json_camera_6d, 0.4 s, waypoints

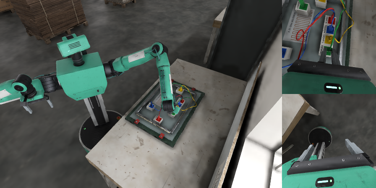R -610 87 988, 3 69 72, -93 28 -23, 110. L 251 120 1225, 37 23 90, 81 40 -43, 17. Base. Camera 1053, -3 -69 -72
{"right": {"position": [-0.610, 0.087, 0.988], "rotation": [0.357, 0.667, -0.654, -0.934, 0.276, -0.229], "gripper": 0.110}, "left": {"position": [0.251, 0.120, 1.225], "rotation": [0.454, -0.890, 0.039, 0.813, 0.396, -0.427], "gripper": 0.017}, "base": [0.000, 0.000, 0.000]}

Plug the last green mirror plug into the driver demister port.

{"right": {"position": [-0.610, 0.087, 0.988], "rotation": [0.357, 0.667, -0.653, -0.934, 0.274, -0.231], "gripper": 0.110}, "left": {"position": [0.250, 0.124, 1.230], "rotation": [0.453, -0.891, 0.038, 0.813, 0.396, -0.427], "gripper": 0.000}, "base": [0.000, 0.000, 0.000]}
